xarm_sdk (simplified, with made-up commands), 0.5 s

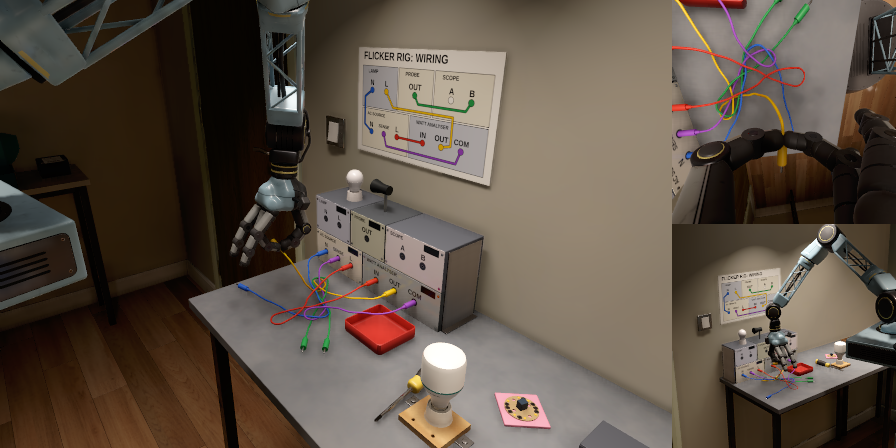R 654 53 144, -12 2 -99, -95 29 12, 0, tips 0 -12 158, 30 100 174, 0 8 160, -30 100 174. Base. Camera -19 -688 620, 71 59 -38, 64 -77 -1
arm.set_servo_cartesian([653.6, 52.7, 144.0, 172.8, -0.9, -106.9])
arm.set_gripper_position(0)
arm.move_thumb(0.0, -11.9, 158.0)
arm.move_index(30.3, 99.6, 173.8)
arm.move_middle(0.0, 8.0, 160.5)
arm.move_ring(-30.3, 99.5, 174.1)
base.move(0.0, 0.0, 0.0)

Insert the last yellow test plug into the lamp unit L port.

arm.set_servo_cartesian([686.6, 54.0, 146.0, 173.8, -0.8, -129.2])
arm.move_thumb(0.0, 6.1, 145.0)
arm.move_index(30.3, 96.6, 175.1)
arm.move_middle(0.0, -20.0, 138.5)
arm.move_ring(-30.3, 96.6, 175.2)
base.move(-0.1, 0.0, 0.0)
